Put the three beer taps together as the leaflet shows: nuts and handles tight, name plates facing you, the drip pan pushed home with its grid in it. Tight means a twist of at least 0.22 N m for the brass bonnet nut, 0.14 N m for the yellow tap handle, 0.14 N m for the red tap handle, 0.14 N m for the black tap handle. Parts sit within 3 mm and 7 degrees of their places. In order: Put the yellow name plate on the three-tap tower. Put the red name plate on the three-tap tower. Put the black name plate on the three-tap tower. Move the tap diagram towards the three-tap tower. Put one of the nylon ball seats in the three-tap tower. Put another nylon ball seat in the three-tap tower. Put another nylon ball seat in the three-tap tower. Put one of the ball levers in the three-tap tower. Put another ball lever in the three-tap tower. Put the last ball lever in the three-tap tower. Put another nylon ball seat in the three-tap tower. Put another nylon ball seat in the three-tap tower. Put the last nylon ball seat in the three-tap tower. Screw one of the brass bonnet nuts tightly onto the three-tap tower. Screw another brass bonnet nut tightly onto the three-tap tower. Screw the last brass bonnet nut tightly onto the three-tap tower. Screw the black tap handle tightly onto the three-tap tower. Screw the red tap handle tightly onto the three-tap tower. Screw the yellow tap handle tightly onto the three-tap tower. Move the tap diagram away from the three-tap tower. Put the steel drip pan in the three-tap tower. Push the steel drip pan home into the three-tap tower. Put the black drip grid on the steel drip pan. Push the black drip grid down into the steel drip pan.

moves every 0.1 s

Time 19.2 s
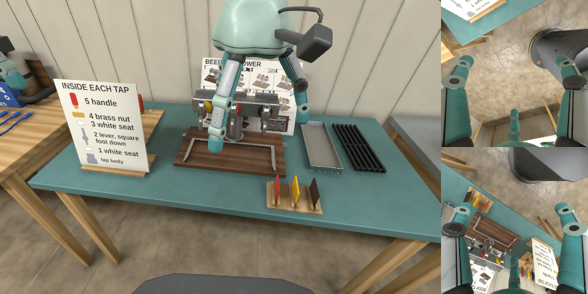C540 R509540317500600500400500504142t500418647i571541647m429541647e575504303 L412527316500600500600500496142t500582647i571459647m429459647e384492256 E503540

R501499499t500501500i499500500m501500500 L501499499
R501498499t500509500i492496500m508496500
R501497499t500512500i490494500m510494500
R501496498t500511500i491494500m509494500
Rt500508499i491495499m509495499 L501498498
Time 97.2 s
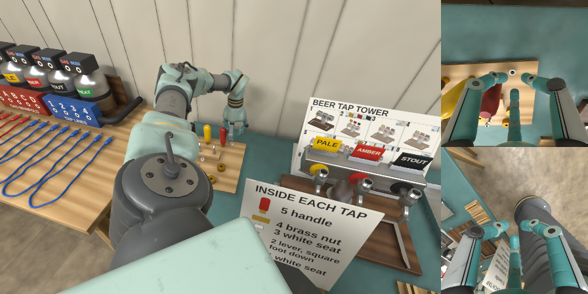C544 R612573207500600500404500473023t500480647i517510647m483510646e603528138 L513648421500600500597500522028t500522646i519489647m481489647e471564370 E567544

L495523498500508500500
L495525498500506500500t500496500i496502500m504502500
L497523498500504500500
L499521499t500495500i496503500m504502500
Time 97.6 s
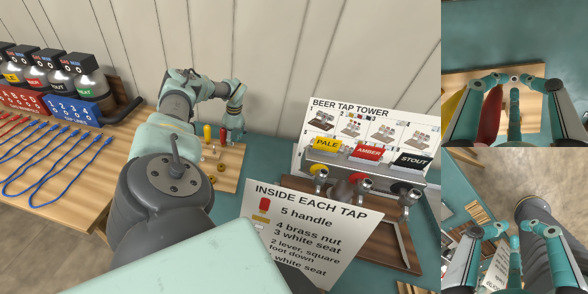C544 R612573207500600500404500473023t500480647i517510647m483510646e603528138 L512657421500600500599500516021t500518646i516491647m484491647e473567369 E567544

L499514499t500495500i495503500m504502500
Lt500495500i495503500m504502500
Lt500495500i495502500m504503500
Lt500495500i495503500m505503500
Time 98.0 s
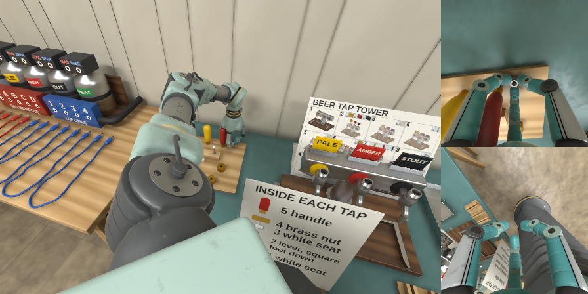C544 R611573207500600500404500473023t500480647i517510647m483510646e603528138 L511659421500600500599500515013t500514647i513493647m487492647e474570369 E567544

Lt500498499i496502498m504502498
Lt500495497i492504495m508504495
Lt500493495i489506493m510506493
Lt500493496
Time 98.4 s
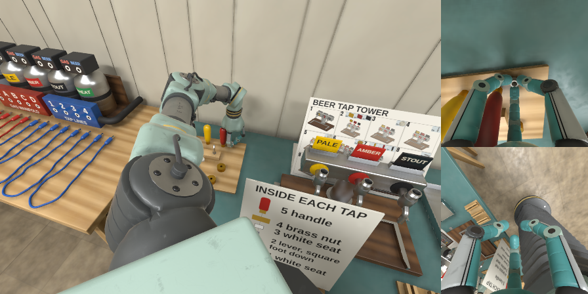C544 R612573207500600500404500473023t500480647i517510647m483510646e603528138 L511660421500600500599500515011t500513646i512493646m488493646e474570369 E567544

Li491505495m509505495
hold
L500491498
L500478498
L502461497
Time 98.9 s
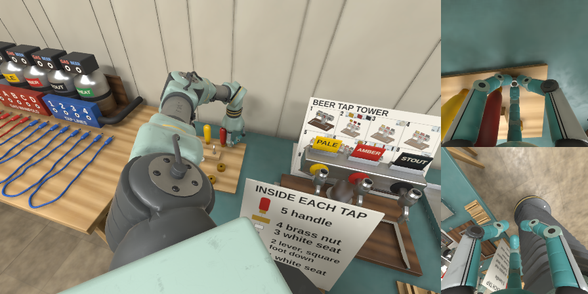C544 R611573207500600500404500473023t500480647i517510647m483510646e603528138 L512658421500600500599500515011t500513646i512493646m488493646e473569369 E567544

L504446494
L509436490
L514432486
L520433481
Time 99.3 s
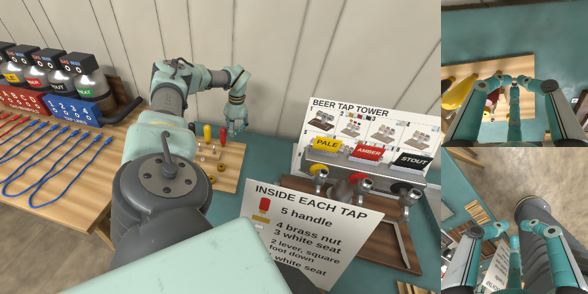C544 R611573207500600500404500473023t500480647i517510647m483510646e603528138 L513643419500600500599500515011t500513646i512493646m488493646e467561369 E567544

L526436476
L530441472
Re501500502 L535445468e509485502
L538449465
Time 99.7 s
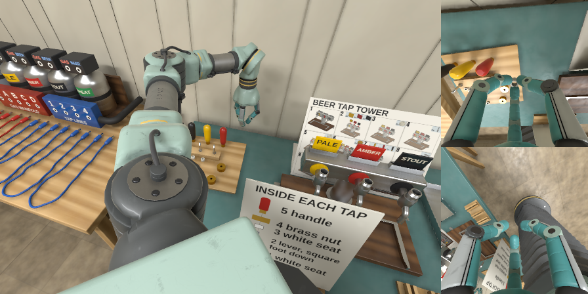C544 R612573207500600500404500473023t500480647i517510647m483510646e603528138 L523622411500600500599500515011t500513646i512493646m488493646e466556369 E567544

L541452463
L543456461
L545460459
L547464457
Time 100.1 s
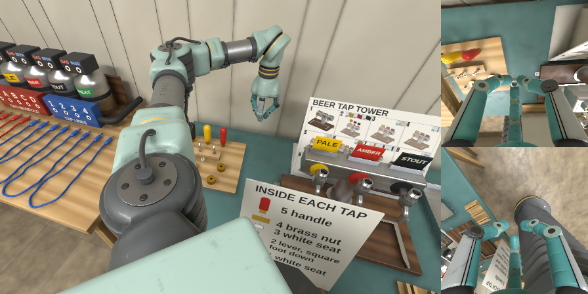C544 R612573207500600500404500473023t500480647i517510647m483510646e603528138 L535609401500600500599500515011t500513646i512493646m488493646e472552370 E567544

L548467456
L549470455
L551472455
L551474454
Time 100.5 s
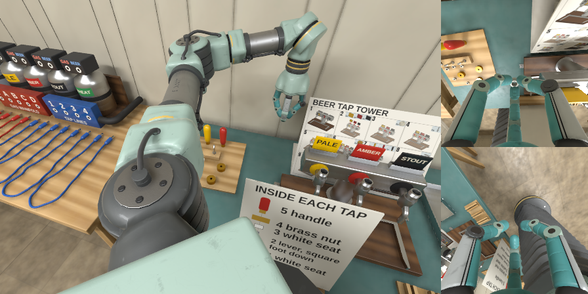C544 R611573207500600500404500473023t500480647i517510647m483510646e603528138 L552598386500600500599500516011t500513646i512493646m488493646e484548371 E567544

L552477453
L552479453
L552482453
L552484453i491506495m509504496
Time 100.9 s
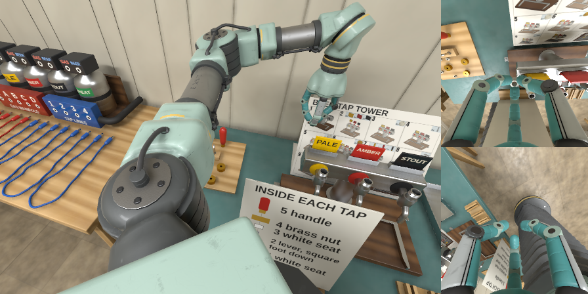C544 R611573207500600500404500473023t500480647i517510647m483510646e603528138 L569592372499600500599501515011t500513646i512493646m488493646e500545369 E567544

L552486452
L553489452
L553491452
L553493452500500499500
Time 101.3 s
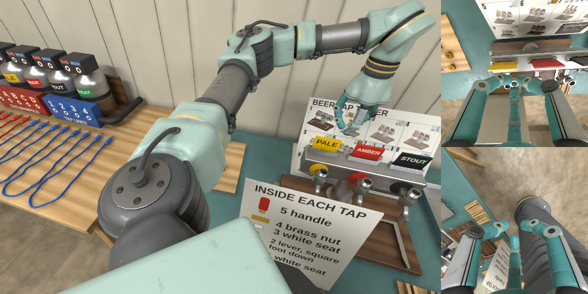C544 R611573207500600500404500473023t500480647i517510647m483510646e603528138 L584588359499600500599501515011t500513646i512494646m488493646e517542363 E567544

L553496452
L553499452
L553502452
L553507452
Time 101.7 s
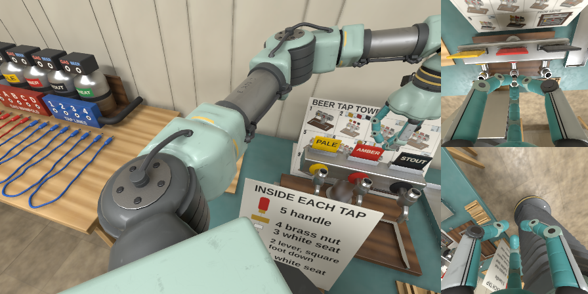C544 R611573207500600500404500473023t500480647i517510647m483510646e603528138 L603588343500600500599500516011t500513646i512494646m488493646e534541354 E567544

L552512453
L547519458
L538527465
L526531475
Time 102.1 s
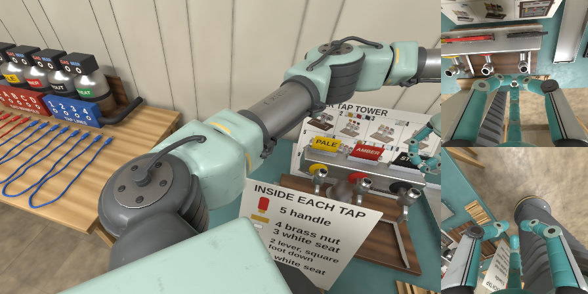C544 R611573207500600500404500473023t500480647i517510647m483510646e602528138 L619593329500600500599500515011t500513646i512494646m488493646e549543340 E567544

L514533486
L506527494
hold
hold
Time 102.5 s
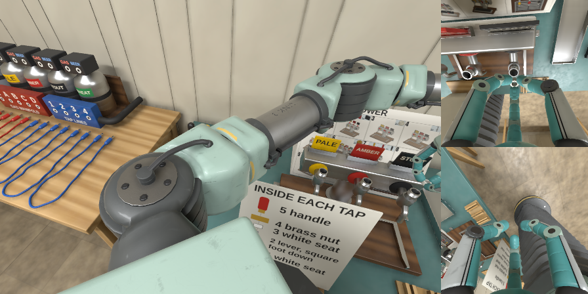C544 R611573207500600500404500473023t500480647i517510647m483510646e602528138 L623602326500600500599500515011t500513646i512494646m488493646e553549337 E567544

L498501500
hold
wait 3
L497499501
L496499501
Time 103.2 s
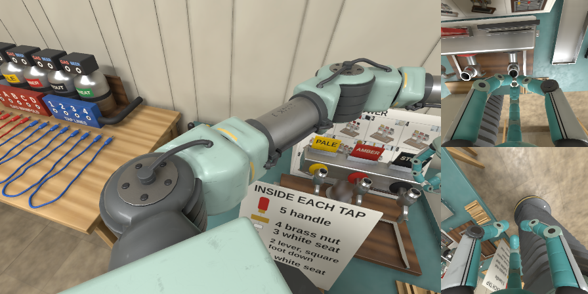C544 R611573207500600500404500473023t500480647i517510647m483510646e602528138 L623603326500600500599500515011t500513646i512494646m488493646e553550337 E567544

hold
hold
L498499500
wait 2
L498508500
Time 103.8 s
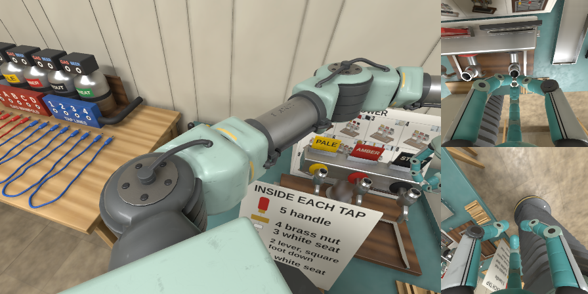C544 R611573207500600500404500473023t500480647i517510647m483510646e602528138 L623603326500600500599500515011t500513646i512494646m488493646e553550338 E567544

L498516500
L498521500
L499519500
L499512500
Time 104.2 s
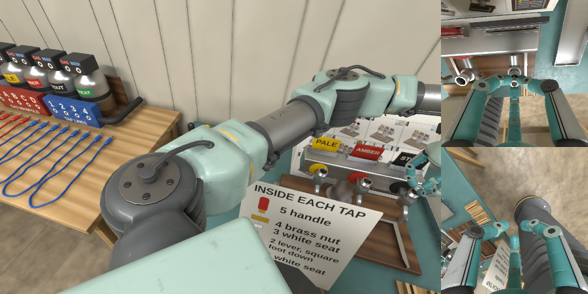C544 R611573207500600500404500473023t500480647i517510647m483510646e602528138 L623609326500600500599500515011t500513646i512494646m488493646e553553338 E567544

hold
L498501500
Li491505495m508506495
hold
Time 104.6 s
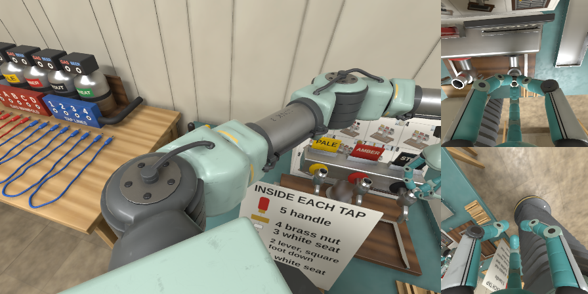C544 R611573207500600500404500473023t500480647i517510647m483510646e602528138 L623610326500600500599500515011t500513646i512494646m488493646e553554338 E567544

hold
hold
Lt500495498i493504497m507504497
Lt500498499i498501499m502501499
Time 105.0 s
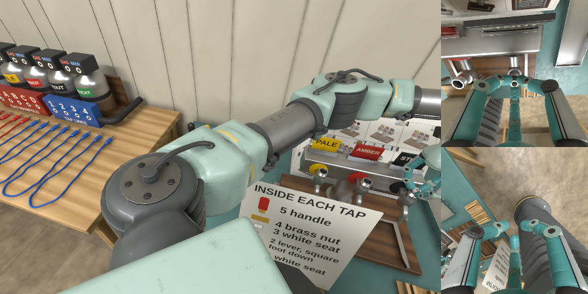C544 R611573207500600500404500473023t500480647i517510647m483510646e602528138 L623610326500600500599500515011t500513646i512494646m488493646e553554338 E567544

Lt500501500i501500500m499500500
Lt500502500i502499500m498499500
Lt500503500i503498500m497498500
Lt500504500i504498500m496498500
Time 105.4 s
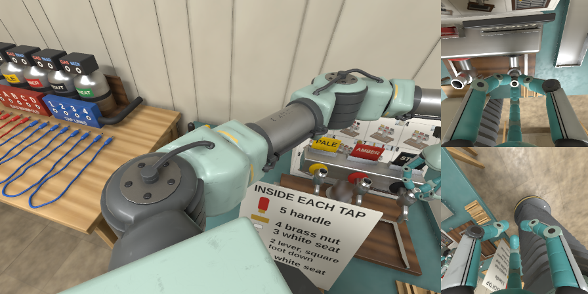C544 R611573207500600500404500473023t500480647i517510647m483510646e602528138 L623611326500600500599500515017t500516646i514492646m485492646e552554338 E567544

Lt500505500i505497500m496498500
Lm498498500
hold
Lt500501500m499499500
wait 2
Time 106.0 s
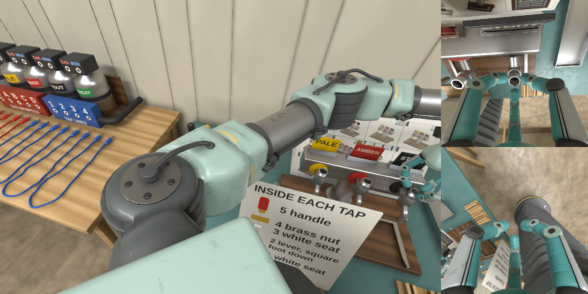C544 R611573207500600500404500473023t500480647i517510647m483510646e602528138 L623611326500600500599500515026t500521646i518490646m482490646e552554338 E567544

L496487501t500501500m499499500
L491476502
L478469506t500501500
L463470511e475489528
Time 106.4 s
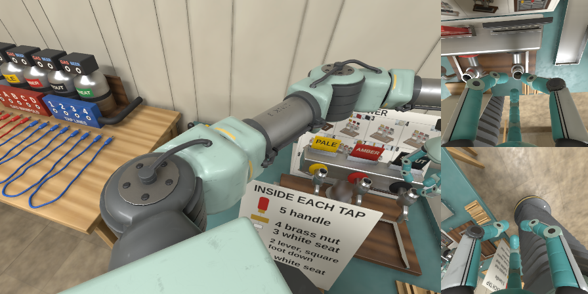C544 R611573207500600500404500473023t500480647i517510647m483510646e602528138 L621605326500600500599500515027t500521646i518490646m481489646e551551340 E567544

L448478517
L438485520
L432492522500499501500
L429497522
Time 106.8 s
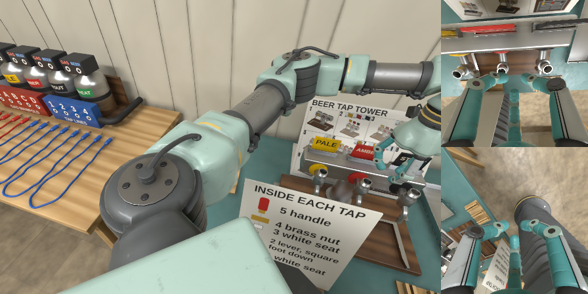C544 R611574207500600500404500473023t500480647i517510647m483510646e603528138 L601600333501600501599499516027t500522646i518490646m481489646e536550353 E567544

L428501522
L429504521
L429506521499499500500
L429508521
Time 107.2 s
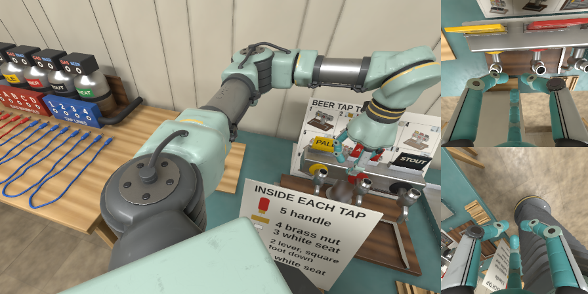C544 R611574207500600500404500473023t500480647i517510647m483510646e603528138 L579601340501600500599499517027t500522646i518490646m481489646e517552364 E567544

L429510521
L430511521
L430512521
L431512521500499501500
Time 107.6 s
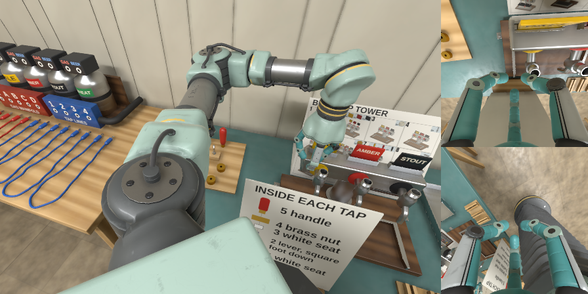C544 R611573207500600500404500473023t500480647i517510647m483510646e603528138 L557605346501600500599499517027t500522646i518490646m481489646e494554370 E567544

L431513520
L431515520
L431516520
L431517520
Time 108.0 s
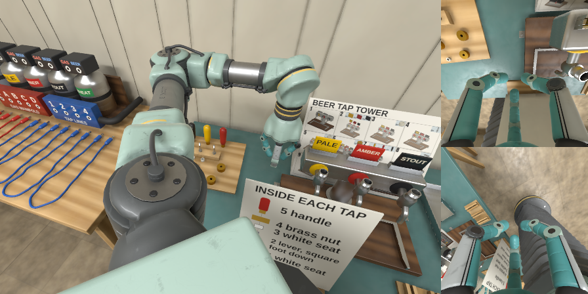C544 R611573207500600500404500473023t500480647i517510647m483510646e603528138 L536610353500600500598500518027t500522646i518490646m481489646e470555370 E567544

L432518520
L432519520
L433520519500499500500
L433521519
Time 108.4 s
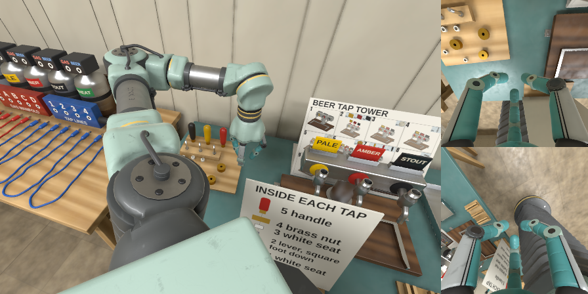C544 R612573207500600500404500473023t500480647i517510647m483510646e603528138 L515617359500600500598500518027t500522646i518490646m481489646e447553364 E567544

L434522519e441487469
L434523519e448489468
L435526520e453490468
L436528519e459491469
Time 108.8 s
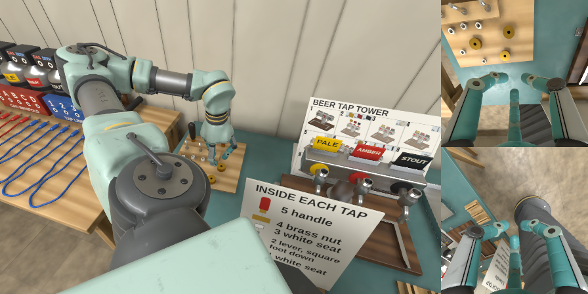C544 R612573207500600500404500473023t500480647i517510647m483510646e604528138 L495625366500600500598500519027t500522646i518490646m481489646e429548354 E567544

L437531518500499500500e467493472
L440535517e473497476
L447539515
L457541512
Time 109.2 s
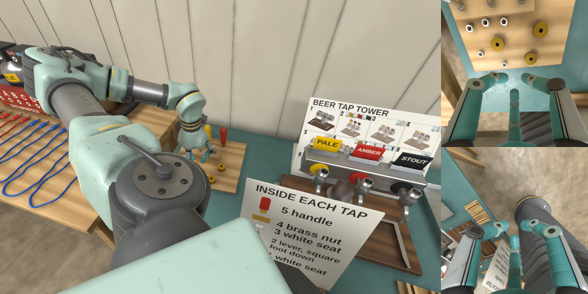C544 R612573207500600500404500473023t500480647i517510647m483510646e604528139 L476636371500600499598500520027t500522646i518490646m481489646e419546345 E567544

L471540508
L484535504
L493523501
hold
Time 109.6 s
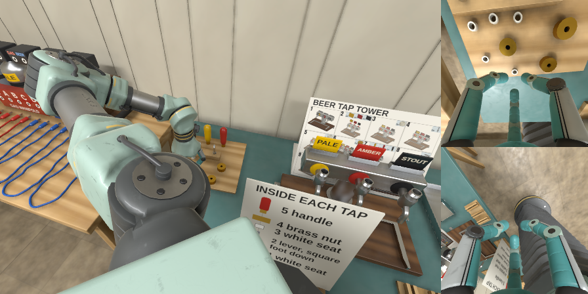C544 R612573207500600500404500473023t500480647i517510647m483510646e604528138 L471647373500600499598500519027t500522646i518490646m481489646e419548345 E567544

hold
hold
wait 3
L500499499
L501499498
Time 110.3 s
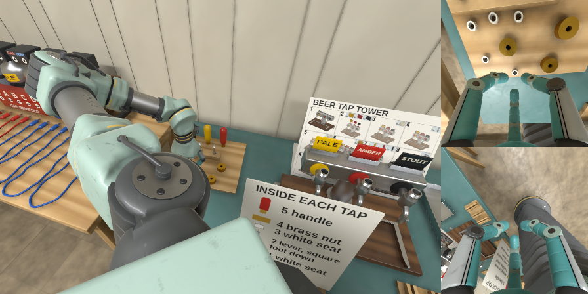C544 R612573207500600500404500473023t500480647i517510647m483510646e604528138 L471648373500600500598500520027t500522646i518490646m481489646e419549346 E567544

L502498498
hold
hold
hold
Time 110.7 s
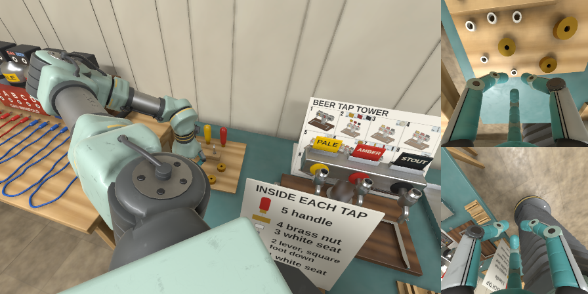C544 R612573207500600500404500473023t500480647i517510647m483510646e604528139 L471648373500600500598500520027t500522646i518490646m481489646e420549346 E567544

hold
L498508498
L498517497
L498524497e508511508
L499525498t500496500i497502500m503502500
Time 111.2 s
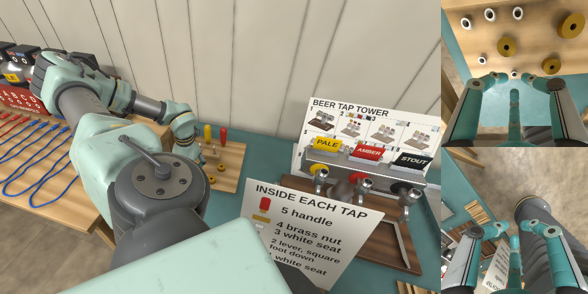C544 R612573207500600500404500473023t500480647i517510647m483510646e604528139 L471652372500600499598500519027t500522646i518490646m481489646e421550347 E567544

L499523499i496502500m504502500
L499520499t500496500i496502500m504502500
L499513499501500500500t500496500i496502500m504503500
L499507499t500496500i496502500m504503500
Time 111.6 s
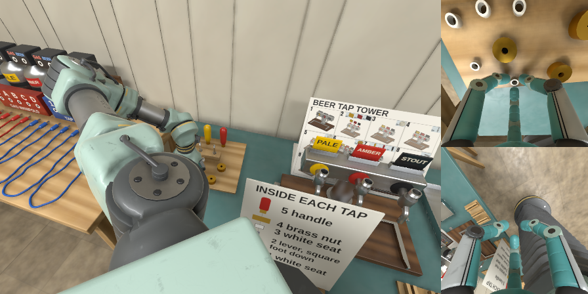C544 R612573207500600500404500473023t500480647i517510647m483510646e604528138 L471659372500600500598500520018t500517646i515492647m485491647e424553350 E567544

Lt500496500i496502500m504503500
Lt500496500i496502500m504502500
Lt500501500i495503500m505503500
L500500499t500498499i496502498m504502498
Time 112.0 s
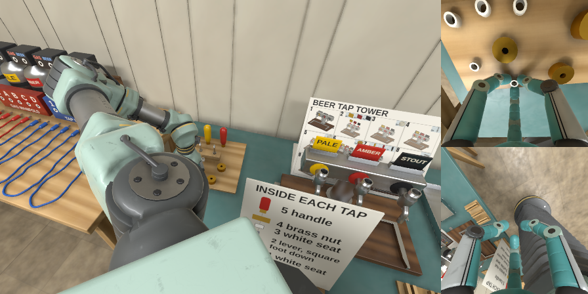C544 R612573207500600500404500473023t500480647i517510647m483510646e604528139 L471659372500600500598500520013t500514647i513493647m487493647e424553350 E567544

Lt500495497i492504495m508504495
Lt500491496i489505493m511505493
Lm510505494
Li491505495m509505495
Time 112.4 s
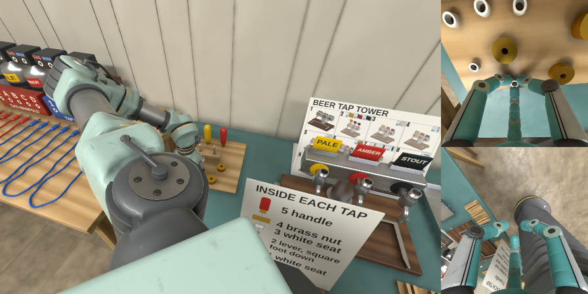C544 R612573207500600500404500473023t500480647i517510647m483510646e604528139 L471660372500600500598500520011t500513646i511493646m488493646e424553350 E567544

L500492498
L502481498
L511468495i492506495
L525459491e498493498
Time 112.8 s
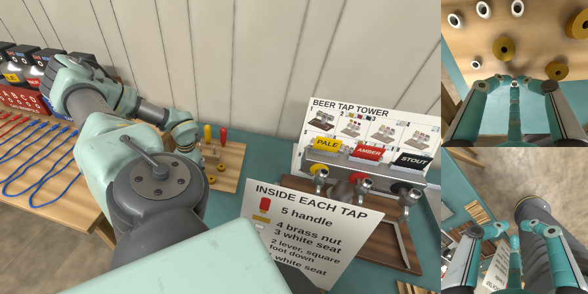C544 R612573207500600500404500473023t500480647i517510647m483510646e604528138 L472656372500600500598500520011t500513646i511493646m488494646e423551349 E567544

L539456487e505498504
L549456484
L555458482
L558460481
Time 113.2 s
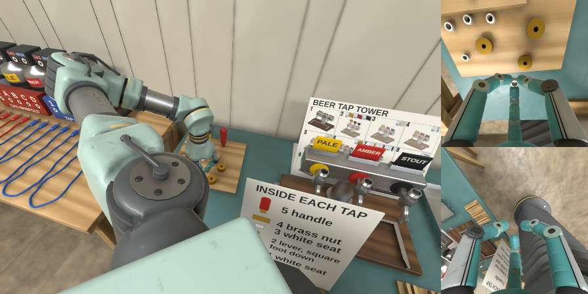C544 R612573207500600500404500473023t500480647i517510647m483510646e604528139 L483644369500600500598500520011t500513646i512494646m488493646e425551351 E567544

L559462480
L560464480
L561465480
L562466480i490504496m508506496
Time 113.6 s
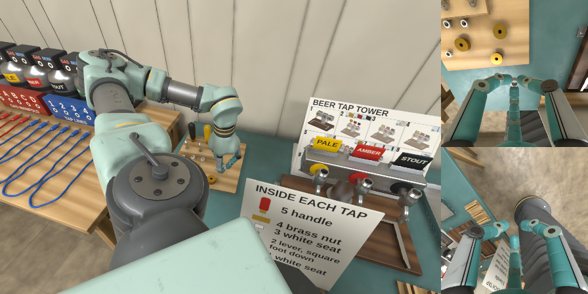C544 R612573207500600500404500473023t500480647i517510647m483510646e604528138 L504631362500600500598500519011t500513646i512494646m489493646e437552359 E567544

L562467480
L562468479
L562469479
L563469479
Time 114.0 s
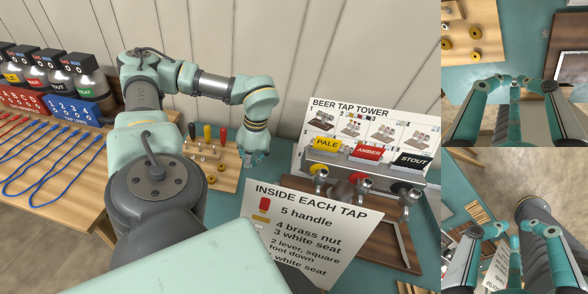C544 R612573207500600500404500473023t500480647i517510647m483510646e603528138 L524621356500600500598500520011t500513646i512494647m488493646e455555367 E567544

L563470479e572498515
L563470479e573495511
L563471479e574492505
L564472479i491505495m508507495e575490500
